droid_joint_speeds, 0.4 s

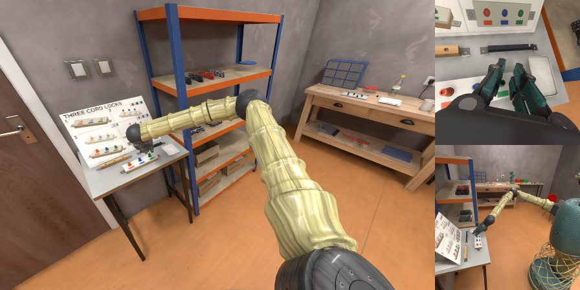R joints 105 36 64 94 -121 -66 88, 942 -200 72, 61 -22 -76, -32 -95 2, 19. Torso joints 540. Camera 120 -55 606, 65 -50 -57, -61 -79 0

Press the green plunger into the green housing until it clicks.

[0.00, 0.02, 0.00, 0.01, 0.00, 0.02, 0.02, 0.83, -0.001]
